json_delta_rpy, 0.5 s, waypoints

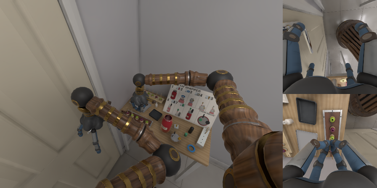R 650 -108 143, 0 -1 -100, -7 100 -1, 0, tips 0 -9 178, 9 1 179, -1 8 179, -9 0 179. L 471 160 221, 0 0 -100, 0 -100 0, 195, tips 0 110 179, 110 0 179, 0 -110 179, -110 0 179. Base. Camera 119 -18 811, 72 -14 -68, -19 -98 0

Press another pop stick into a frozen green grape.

{"right": {"position": {"x": 6.0, "y": 26.3, "z": -15.4}, "rotation": {"roll": 0.6, "pitch": -0.3, "yaw": 0.7}, "thumb": {"thumb_x": 0.0, "thumb_y": 23.1, "thumb_z": -16.3}, "index": {"index_x": -36.1, "index_y": -1.0, "index_z": -28.6}, "middle": {"middle_x": 1.1, "middle_y": -35.0, "middle_z": -28.0}, "ring": {"ring_x": 35.3, "ring_y": 0.3, "ring_z": -27.7}}, "left": {"position": {"x": -0.2, "y": -0.3, "z": 0.1}, "rotation": {"roll": -0.1, "pitch": 0.1, "yaw": 0.0}}, "base": {"forward": -0.1, "left": -0.1, "turn_left": 0.0}}
